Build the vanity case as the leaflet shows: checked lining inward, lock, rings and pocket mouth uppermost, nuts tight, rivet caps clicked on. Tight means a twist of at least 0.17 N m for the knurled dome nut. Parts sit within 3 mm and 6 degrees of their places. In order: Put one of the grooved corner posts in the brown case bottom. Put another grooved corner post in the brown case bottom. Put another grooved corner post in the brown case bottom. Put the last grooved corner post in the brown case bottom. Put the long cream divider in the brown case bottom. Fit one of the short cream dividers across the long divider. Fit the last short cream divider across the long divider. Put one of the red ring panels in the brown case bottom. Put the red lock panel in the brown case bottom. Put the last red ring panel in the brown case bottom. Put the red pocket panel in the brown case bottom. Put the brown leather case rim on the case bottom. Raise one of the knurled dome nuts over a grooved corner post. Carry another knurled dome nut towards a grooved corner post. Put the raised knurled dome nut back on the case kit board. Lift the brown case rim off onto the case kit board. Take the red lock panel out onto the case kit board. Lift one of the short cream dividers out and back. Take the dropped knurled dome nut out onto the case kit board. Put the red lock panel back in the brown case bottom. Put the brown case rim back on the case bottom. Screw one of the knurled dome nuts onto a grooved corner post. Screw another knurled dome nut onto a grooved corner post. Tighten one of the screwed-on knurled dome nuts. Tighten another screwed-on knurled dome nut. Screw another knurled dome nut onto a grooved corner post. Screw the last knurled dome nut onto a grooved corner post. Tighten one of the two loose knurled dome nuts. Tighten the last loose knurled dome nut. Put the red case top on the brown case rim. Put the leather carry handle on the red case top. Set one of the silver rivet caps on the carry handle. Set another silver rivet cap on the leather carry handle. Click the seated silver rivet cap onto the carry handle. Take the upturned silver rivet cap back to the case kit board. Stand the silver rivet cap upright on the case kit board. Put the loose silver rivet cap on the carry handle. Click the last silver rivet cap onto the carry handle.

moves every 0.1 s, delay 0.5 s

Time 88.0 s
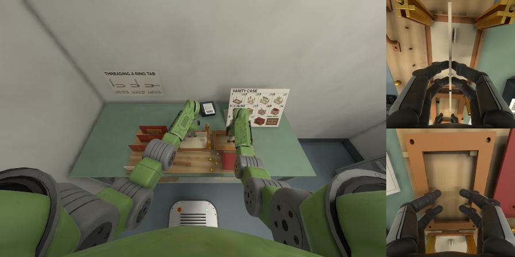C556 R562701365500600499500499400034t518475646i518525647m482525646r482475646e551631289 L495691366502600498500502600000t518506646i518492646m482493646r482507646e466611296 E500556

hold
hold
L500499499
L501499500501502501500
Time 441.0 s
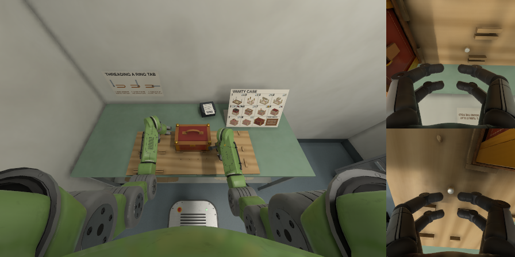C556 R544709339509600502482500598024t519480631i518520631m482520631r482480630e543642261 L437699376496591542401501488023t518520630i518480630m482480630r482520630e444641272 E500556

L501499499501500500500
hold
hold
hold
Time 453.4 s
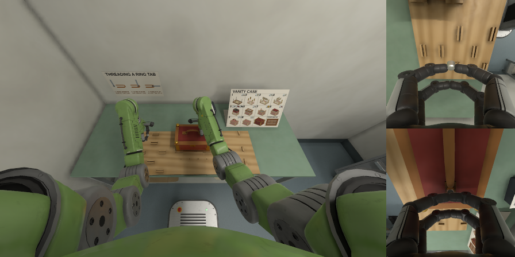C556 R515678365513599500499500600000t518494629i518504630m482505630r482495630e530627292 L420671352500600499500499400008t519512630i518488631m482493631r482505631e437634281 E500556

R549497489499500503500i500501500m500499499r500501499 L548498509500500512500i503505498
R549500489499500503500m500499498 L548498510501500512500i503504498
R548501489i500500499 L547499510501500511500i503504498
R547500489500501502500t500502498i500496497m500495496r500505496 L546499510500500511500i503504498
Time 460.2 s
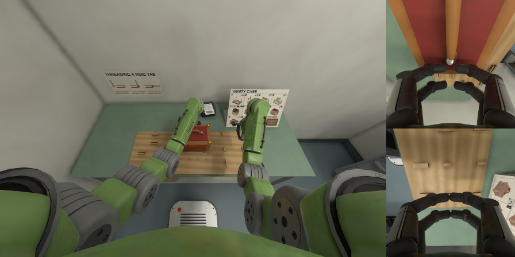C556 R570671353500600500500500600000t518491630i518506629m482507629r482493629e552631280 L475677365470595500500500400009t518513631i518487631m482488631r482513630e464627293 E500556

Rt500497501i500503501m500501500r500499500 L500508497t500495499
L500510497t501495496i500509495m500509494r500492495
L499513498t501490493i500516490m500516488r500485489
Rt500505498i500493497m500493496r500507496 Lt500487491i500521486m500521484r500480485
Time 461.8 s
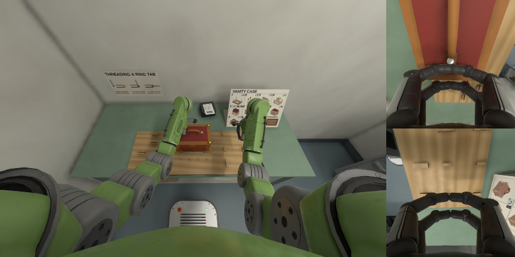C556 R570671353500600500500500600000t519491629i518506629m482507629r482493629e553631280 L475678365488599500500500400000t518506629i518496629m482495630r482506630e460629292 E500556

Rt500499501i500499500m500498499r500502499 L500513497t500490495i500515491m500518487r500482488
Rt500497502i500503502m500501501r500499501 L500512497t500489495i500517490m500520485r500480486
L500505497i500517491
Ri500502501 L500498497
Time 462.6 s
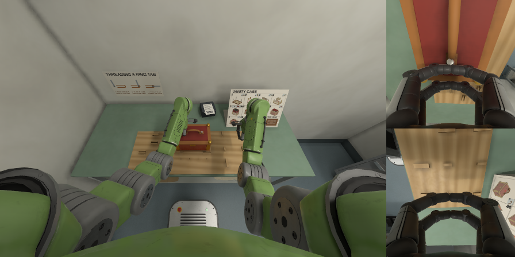C556 R570671354500600500500500600000t519491629i518505628m482506628r482493628e553631282 L476679367489599501501501400000t518506627i518495627m482495630r482505630e460629294 E500556

Rt500503498i500494496m500493495r500507495
Rt500499501i500499500m500499499r500501499 L500503498
Rt500497502i500503502m500501501r500498501 L500507498501501500500
L499512498
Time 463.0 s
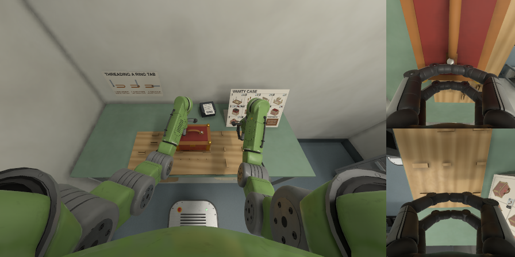C556 R570671353500600500500500600000t519493628i518504627m482506628r482494628e553631280 L475678365488599500501500400000t518506629i518495629m482495630r482505630e460629292 E500556

Ri500502501m500501501 L499516497
Rt499505497i500493496m500494496r500507496 L499516497
Rt499510494i500486491m500486491r500514491 L499514497i500517491
Rt500512492i500483488m500484488r500517488 L499506497
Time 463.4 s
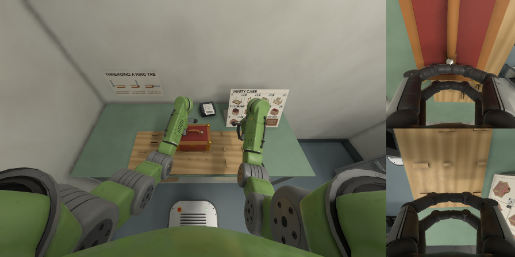C556 R570671353500600500500500600000t519492628i518505628m482506628r482494628e553631281 L475679365487599500501500400000t518506628i518495628m482495630r482505630e460629292 E500556

Rt500506496i500490494m500489494r500510494 L499498497
Rt500501499i500496498m500495498r500505498 L499498497i500518491
Rt500497502i500502502m500502502r500498502 L499499497
Rt500497501i500503501r500498501
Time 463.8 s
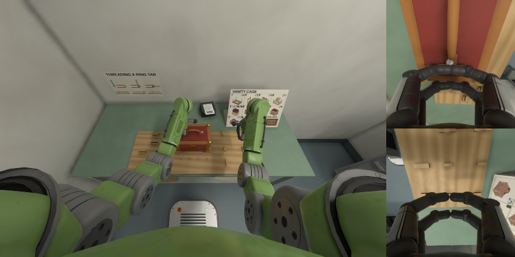C556 R570671354500600500500500600000t519491629i518506629m482507629r482493629e553631282 L476680367489599502500502400000t518505626i518494626m482495630r482505630e460630293 E500556

Rm500502501r500498500
Rt500502499i500498498m500497498r500503498 L499500498i500517489m500519486r500481487
Rt500508496i500489493m500489493r500511493 Lt500495496i500510493m500512491r500489491
Rt500512492i500483488m500483487r500517488 Lt500506500i500495499m500496498r500503498
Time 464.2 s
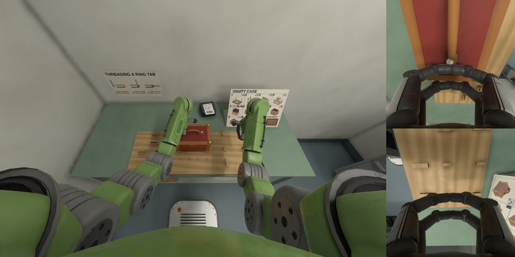C556 R570671353500600500500500600000t518493628i518504628m482505628r482494628e553631281 L475678365488599501500501400000t518505628i518495628m482495630r482505630e460629291 E500556

Rt500509494i500487491m500487491r500513491 L499500499t500514501i500485501m500485500r500514500
Rt500504498i500493497m500493496r500507496 Lt500514502i500484502m500484501r500515501
Rt500499501i500499500m500499500r500501500 Li500485503
Rt500497502i500503502m500503502r500497502 Li500493502r500506501
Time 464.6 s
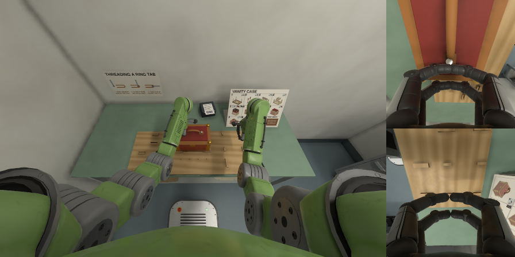C556 R570671353500600500500500600000t518491629i518506629m482507629r482492629e553631281 L475678365488599501500501400000t518506629i518495629m482495630r482505630e460630292 E500556

Rt500497501m500503501
hold
Rt500505497i500493496m500493496r500507496
Rt500510493i500486490m500485490r500514490
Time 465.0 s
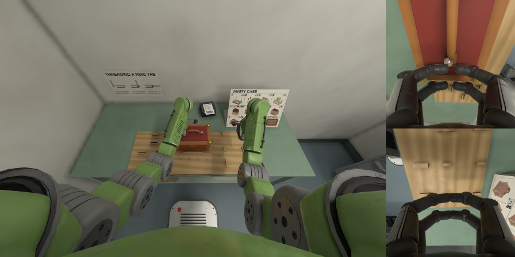C556 R570671353500600500500500600000t518493628i518504628m482505628r482494627e553631280 L475679364487599500500501400020t518519630i518483630m482483630r482517630e460630291 E500556

Rt500512492i500483488m500483488r500517488
Rt500508495i500488492m500487492r500513492 L499498499
Rt500504499i500493497m500493496r500508496
Rt500499501i500499500m500499500r500502500 L500498499500500501500
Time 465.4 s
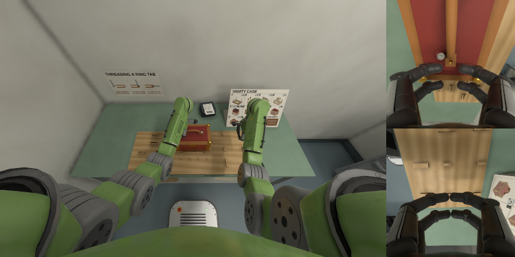C556 R570671353500600500500500600001t518490630i518507629m482508629r482492629e553631281 L475678364487599501500501400026t518521631i518479631m482479631r482520630e460630291 E500556

Rt500497502i500503502m500501501r500499501 L501498499500500506500
Ri500503501 L502497499499500511500
Rt500499500m500501500r500499500 L502498499499499514500
Rt500505497i500493496m500493496r500506496 L502497500500499515500
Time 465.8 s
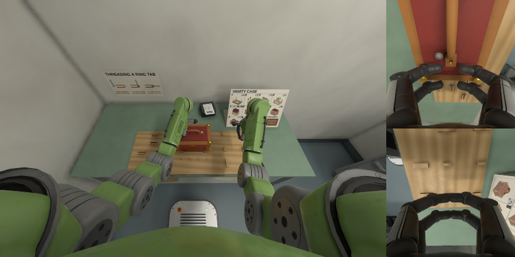C556 R570671353500600500500500600000t518493628i518504627m482506628r482494628e553631280 L475678364487599501500501400027t518521631i518478631m482479631r482521630e460629291 E500556

Rt500510493i500485490m500486490r500513490 L502498500500500514500
Rt500512492i500483488m500484488r500516488 L501498499500500511500
Rt500506496i500490493m500490493r500510493 L500499499500500506500
Rt500502499i500497498m500496498r500505498
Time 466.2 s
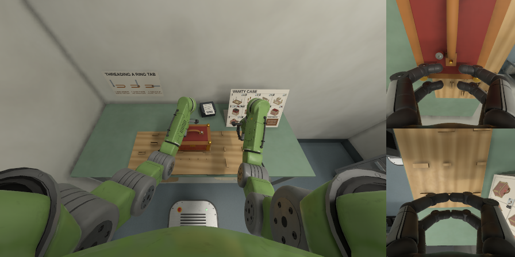C556 R570671353500600500500500600000t518491630i518507629m482507629r482493629e553631281 L476678365477597500500500400027t518521631i518478631m482479631r482521630e464627293 E500556

Rt500497501i500503501m500502501r500499501
L499499498
Rt500498501i500502501 L499497498500502500500t501499500i500502500m500501500r500499501
Rt500502500i500497499m500497499r500502499 L500490499500511499500
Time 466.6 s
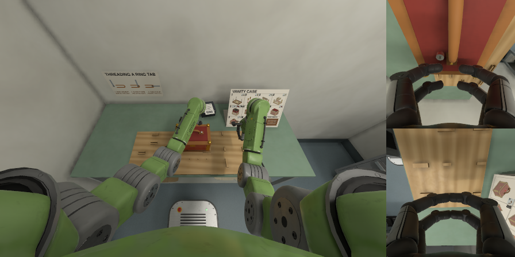C556 R570671353500600500500500600000t518493628i518504628m482506628r482494628e552631280 L476677365459591499501500400027t518521631i518478631m482479631r482521630e469624295 E500556

Rt500508496i500489493m500489493r500510493 L500484500500520498500r500499500
Rt500512492i500483488m500483488r500517488 L500486499500529497500
Rt500509494i500487491m500487491r500513491 L500490499499535497500
Rt500504498i500493496m500493496r500508496 L500494499499534497500
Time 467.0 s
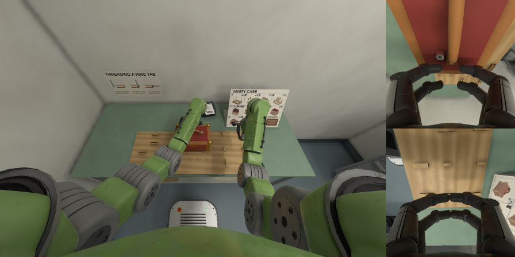C556 R570671353500600500500500600000t518491629i518506629m482508629r482493629e553631280 L476677365459591499501500400026t518521631i518478631m482479631r482521630e469624295 E500556

Rt501499501i500499500m500499500r500501500 L499496501499531498500
Rt501497502i500502502m500503502r500497502 L499498502498536498500
L500499502496543497500
Rt500499500 L500499501496547497500
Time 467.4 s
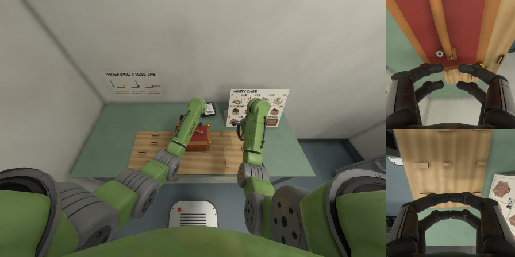C556 R570671353500600500500500600000t518493628i518504627m482505628r482494628e552631280 L477672365464592512467500405024t519520631i518480631m482480631r482520631e466630288 E500556

Rt500505497i500494496m500493496r500507496 L500498502496548497500
Rt500510493i500486490m500486490r500515490 L500499502496549498500
Rt500512492i500484488m500483488r500517488 L500499503496549500500
Rt500507496i500490493m500489493r500511493 L500500503495549501500
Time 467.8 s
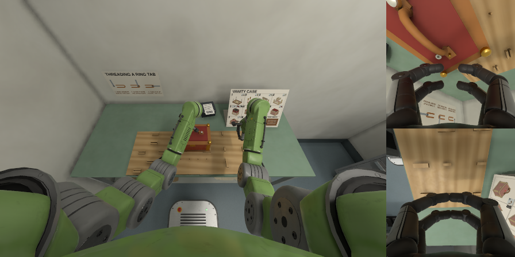C556 R570671353500600500500500600000t519491629i518505629m482507629r482493629e553631281 L477670367478594525424499435024t519520631i518480631m482480631r482519631e461634282 E500556

Rt500502499i500496498m500496498r500504498 L501499504495549501500
Rt500497502i500502502m500502502r500498502 L502499503496549502500
Ri500503501r500497501 L502499503497549503500
Rm500502501 L501499503497545503500
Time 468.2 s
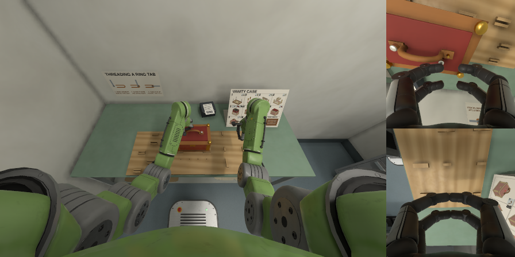C556 R570671353500600500500500600000t519493628i518504628m482506628r482494628e553631281 L479670368500596527400500501024t519520631i518480631m482480631r482520631e456634282 E500556

Rt500502499i500498498m500498498r500502498 L501499502498540503500
Rt500507495i500490493m500490493r500511493 L501500501499536503500
Rt500512491i500483488m500483488r500517488 L501499502499534503500
Rt500509494i500487492m500487492r500513492 L502499502499534503500
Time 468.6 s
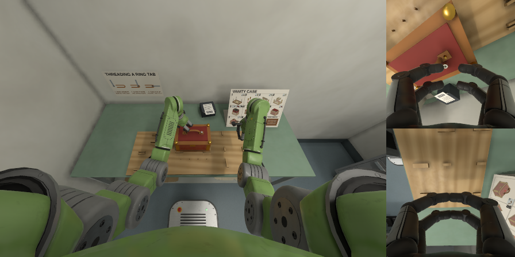C556 R570671353500600500500500600000t519491629i518505629m482507629r482493629e553631280 L480671370513598515426500567024t519520631i518480631m482480631r482520631e455630289 E500556

Rt499504498i500493496m500492496r500508496 L502500502500537503500
Rt499499501i500499500m500498500r500502500 L502501502501542504500
Rt500497502i500503502m500501501r500499501 L503500502502546504500
L503501502503548504500e508493507
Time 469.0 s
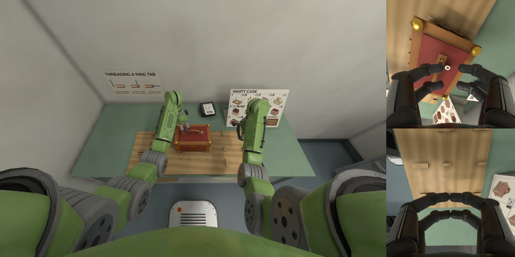C556 R570671353500600500500500600000t519492629i518505628m482506628r482494628e553631280 L480671371514599505469500595024t519520631i518480631m482480631r482520631e456626294 E500556

Ri500502501 L502502502503549504500
Rt500505497i500493496m500493496r500507496 L502503501504550504500
Rt500510494i500486491m500486491r500514491 L502503501505549502500
Rt500512492i500483488m500484488r500516488 L502506501505546501500
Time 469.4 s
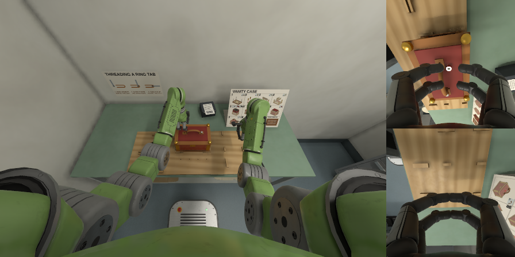C556 R570671353500600500500500600000t518492629i518504628m482506628r482494628e553631280 L481671372508600497532500595024t519520631i518480631m482480631r482520631e459620300 E500556

Rt500507496i500490494m500490493r500510493 L501509501504541501500
Rt500502499i500496498m500496497r500504497 L500513501503526501500
Rt500497502i500502502m500501501r500499501 L500516500501512500500
Ri500503501 L500511499
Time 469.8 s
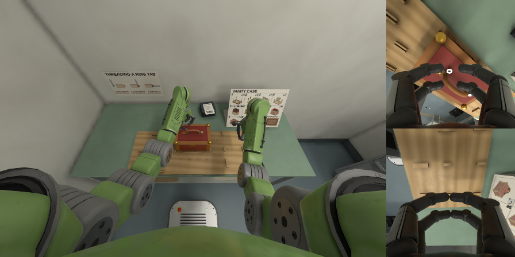C556 R570671352500600500500500600000t519492629i518505628m482506628r482494628e553631280 L483672373501600498587500549024t519520631i518480631m482480631r482520631e461618300 E500556

Rm500501501r500499501
Rt500502498i500498498m500497498r500503498
Rt500507495i500490493m500490493r500510493
Rt499512492i500483488m500484488r500516488 L499499498501500500500
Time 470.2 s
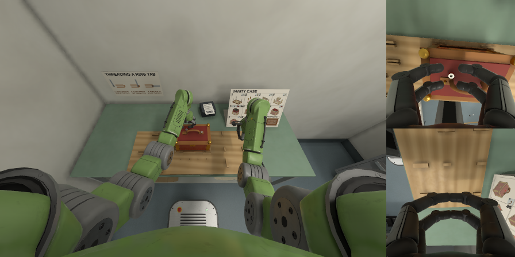C556 R570671353500600500500500600000t519493628i518504628m482506628r482494628e553631281 L483677374499600503600501502024t519520631i518480631m482480631r482520631e462619299 E500556

Rt499509494i500487491m500487491r500513491
Rt500504499i500493497m500493496r500507496 L500503499
Rt500499501i500499500m500500501r500500501 L501508499
Rt500497502i500502502m500503502r500497502 L501511498501500500500
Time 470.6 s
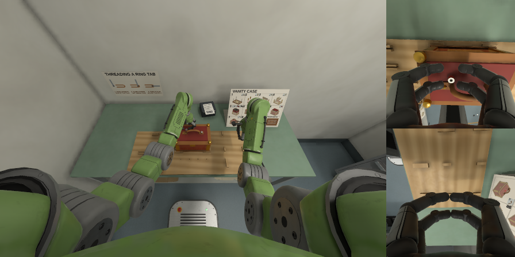C556 R570671353500600500500500600000t519491629i518506628m482507629r482493629e553631280 L483679374500600502600500501024t519520631i518480631m482480631r482520631e461620298 E500556

Rt500497501i500502501 L500510498
L499506498
Rt500505497i500494496m500493496r500507496
Rt500510493i500486490m500486490r500514490 Lr500501500
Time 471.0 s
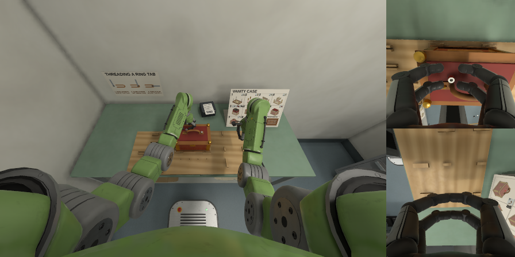C556 R570671353500600500500500600000t518493628i518504628m482505628r482494627e553631281 L484680374500600503600500500024t519520631i518480631m482480631r482520631e462620298 E500556

Rt500512492i500484488m500483488r500517488 Lt500498500i500503500m500503500r500497500
Rt500506496i500490494m500490493r500510493 Lt500495500i500505500m500505500r500495500
Rt500502499i500496498m500496498r500504498 Li500505500
Rt500497502i500502502m500502502r500498502 Lt500496500i500505500m500505500r500495500
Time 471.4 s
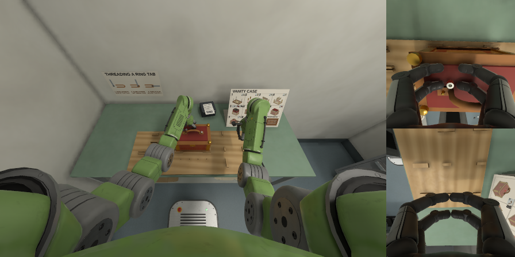C556 R570671353500600500500500600000t518490630i518506629m482508629r482492629e553631280 L484683374499600504600500500024t519520631i518480631m482480631r482519630e462621297 E500556

Ri500503502m500503502r500497502 Lt500497500i500505500m500505500r500495500
Rm500502501 Lt500497500i500505500m500505500r500495500
Rt500502499i500498498m500498498r500502498 Lt500497500i500506500m500499500r500501500
Rt500507495i500490493m500489493r500511493 Lt500496500i500506500m500499500r500501500
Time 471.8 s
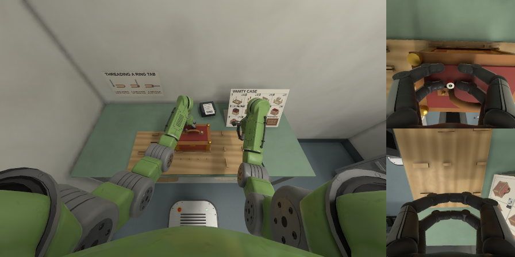C556 R570671353500600500500500600000t518493628i518504627m482505627r482494627e553631281 L484684374500600504600500500018t519517631i518483631m482483630r482517630e461621297 E500556

Rt500512492i500483488m500483488r500517488 Lt500496500i500506500
Rt500509495i500487492m500487492r500513492 Lt500496500
Rt500504499i500493497m500493497r500507497 Lt500496500
Rt500499501i500499500m500499500r500500501 Lt500496500
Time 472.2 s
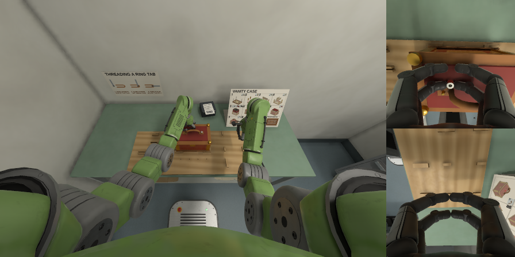C556 R570671353500600500500500600000t518491629i518507629m482508629r482492629e553631281 L484683374500600504600500500008t519513631i518489631m482487631r482513631e461621297 E500556

Rt500497501i500503501m500502501r500497501 Lt500498499i500501499
Rm500502501r500497501 Lt499499498i500505497m500503498r500497498
Li500505497
Rt500505497i500493496m500494496r500507496 Li500505497m500504498r500496498
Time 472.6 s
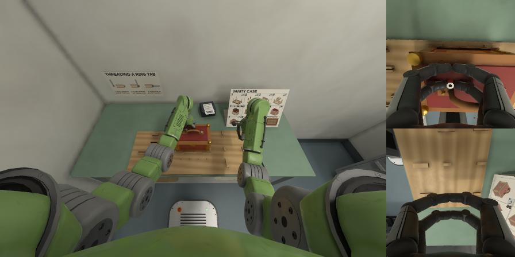C556 R570671353500600500500500600000t518493628i518504628m482505627r482495627e553631281 L484684374500600504600500500000t519509631i518495631m482486631r482514631e461621297 E500556

Rt500510494i500486491m500486491r500515491 Lt500498499r500497499
Rt500512493i500483489m500484489r500517489 Li500504498m500503499
Rt500506496i500490494m500490494r500510494
Rt500501499i500496498m500496498r500504498 Lr500497499
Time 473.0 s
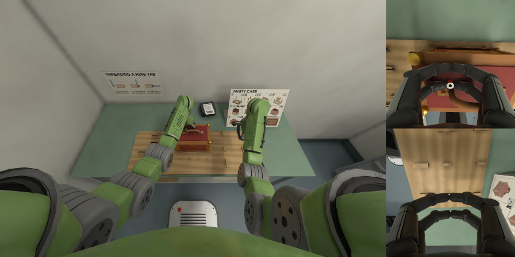C556 R570671353500600500500500600000t518491629i518507629m482507629r482492629e553631281 L484684374500600504600500500000t518508631i518495631m482486630r482514630e461621297 E500556

Rt500497502i500502502m500502502r500497502 L499498499
L499489499t500499499
Ri500503501m500502501 L498479499i500503498
Rt500502499i500498498m500498498r500502499 L498473500
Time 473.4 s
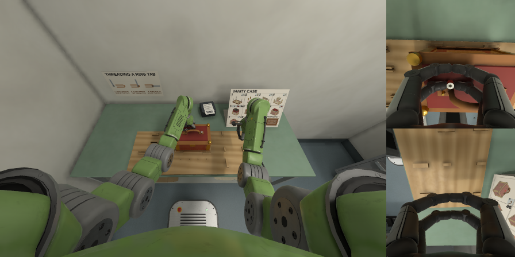C556 R570671353500600500500500600000t518493628i518504628m482506628r482495627e553631280 L484684374500600504600500500000t518508631i518496631m482487630r482513630e461621297 E500556

Rt500507495i500490493m500490493r500511493 L498473498
Rt500512492i500483488m500483488r500517488 L497479486503498500500
Rt500509494i500487491m500487491r500513491 L495487471507497500500
Rt501504498i500493496m500492496r500508496e500499502 L495493460509496501500e492530455
Rt501499500i500499500m500499500r500501500 L496496454510495501500
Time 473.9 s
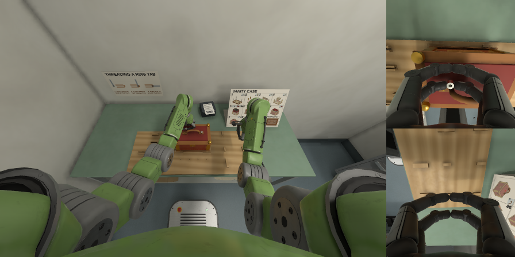C556 R570671353500600500500500600000t518491630i518506629m482508629r482492629e553631280 L484678374500600504600500501000t518509631i518496631m482487630r482513630e461620297 E500556

Rt500497502i500503502m500502502r500498502 L496499451511495501500
Rm500503501r500498501 L495501452511495501500
Ri500502501 L495505454512495502500
Rt500505497i500493496m500494496r500506496 L496509457515494503500
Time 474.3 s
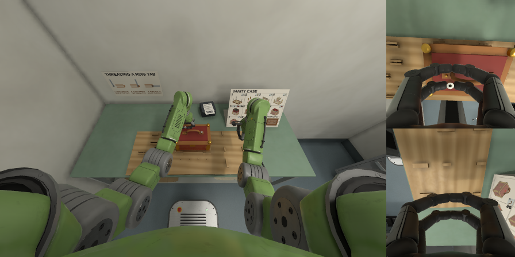C556 R570671352500600500500500600000t518493628i518504627m482505627r482494627e553630280 L482670367500599512600500503000t518509630i518496631m482487630r482513630e459627284 E500556

Rt500510493i500486490m500486491r500514490 L496518461518495503500
Rt500512492i500483488m500483489r500516488 L496526466521495504500t500499499
Rt500506496i500490494m500490494r500510494 L497530470523496504500
Rt501502499i500496498m500497498r500504498 L498532473524496504500i500502498
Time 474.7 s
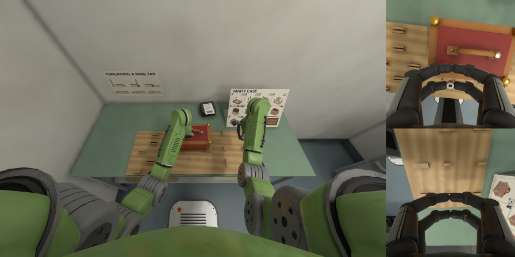C556 R570670353500600500500500600000t518491629i518506629m482507629r482492629e553630281 L481669350498597526600500510000t518509630i518496631m482487630r482513630e455635267 E500556

Rt501497502i500502502m500503502r500498502 L498533474524497505500
Ri500503502 L498533475524498505500
Rt500498501i500502501r500498501 L499530480524498505500
Rt500502499i500498498m500498499r500502498 L499528485523498505500
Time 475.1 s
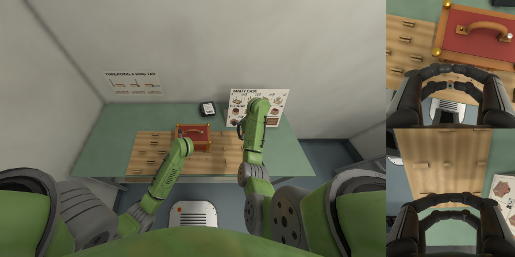C556 R570670353500600500500500600000t518493628i518504627m482505627r482494627e553630281 L479677334489584553598501519000t518509630i518496631m482487630r482513630e439642237 E500556

Rt500507495i500490493m500489493r500510493 L500525489522499505500
Rt500512492i500483488m500483488r500517488 L500523492521500504500
Rt500509494i500487491m500487491r500513491 L500522495520500504500
Rt500504498i500493496m500492496r500507496 L500520496518500505500
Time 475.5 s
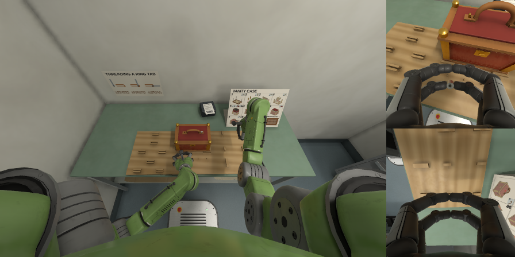C556 R570670353500600500500500600000t519491630i518506629m482508629r482492629e553630282 L478690324480560578597501524000t518509630i518496630m482487630r482513630e427642233 E500556

Rt500499500i500499500m500499500r500500501 L501516497515500504500
Rt500497502i500503502m500502502r500497502 L500511498511500502500
Rm500502501 L500506499505500501500
Ri500502501
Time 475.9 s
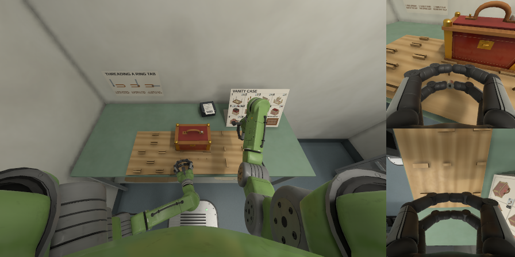C556 R570671353500600500500500600000t519493628i518504627m482505627r482495627e553630281 L478700320476531592597500525000t518509630i518496630m482487630r482513630e431644240 E500556

Rt500505497i500494496m500494496r500506496
Rt500510494i500486491m500486491r500514491 L499499498500500500500
Rt500512492i500483488m500484488r500516488
Rt499506496i500490494m500490494r500510494 L499500499
